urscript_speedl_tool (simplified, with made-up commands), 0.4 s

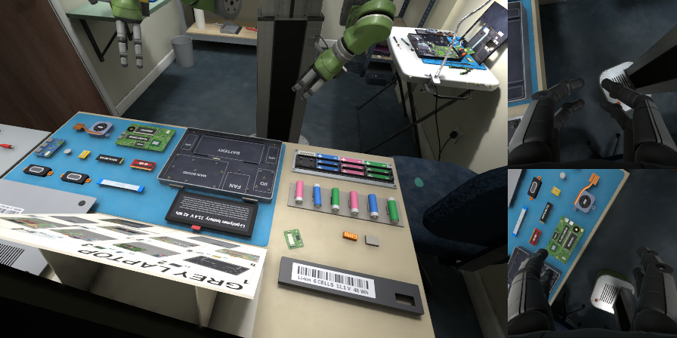R -353 308 696, -21 96 -18, -36 10 93, 126, tips 18 -74 147, 18 74 147, -18 74 147, -18 -74 147. L 155 405 678, -52 82 23, 41 1 91, 24, tips 18 20 147, 18 -20 147, -18 -20 147, -18 20 147. Base. Camera 1337, 0 76 64, 100 -1 0

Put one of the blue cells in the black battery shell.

right: speedl(in_tool([0.002, -0.007, 0.004, -0.01, 0.00, 0.00]), a=5)
right: rq_move(0)
right: set_thumb([0.000, 0.000, 0.000])
right: set_index([0.000, 0.000, 0.000])
right: set_middle([0.000, 0.000, 0.000])
right: set_ring([0.000, 0.000, 0.000])
left: speedl(in_tool([-0.004, -0.006, 0.000, 0.00, 0.00, 0.00]), a=5)
left: rq_move(206)
left: set_thumb([0.000, 0.000, 0.000])
left: set_index([0.000, 0.000, 0.000])
left: set_middle([0.000, 0.000, 0.000])
left: set_ring([0.000, 0.000, 0.000])
set_base([0.197, 0.026, 0.164])
